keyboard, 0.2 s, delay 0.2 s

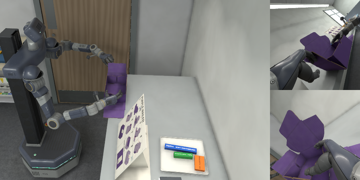R -112 1117 1467, 8 14 99, 99 -9 -6, 83, tips 20 -1 125, 23 96 126, 9 98 125, -10 40 63, -21 39 57. L -153 1095 1773, 57 69 -45, -40 70 59, 30, tips 16 -31 122, 23 -76 125, 6 -76 124, -10 -40 63, -21 -39 57. Base. Camera 2001, 2 60 80, 100 -4 0

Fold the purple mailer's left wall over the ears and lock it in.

R> little 0 0 1 L> d5 s27 e7 z26 index 0 -1 0
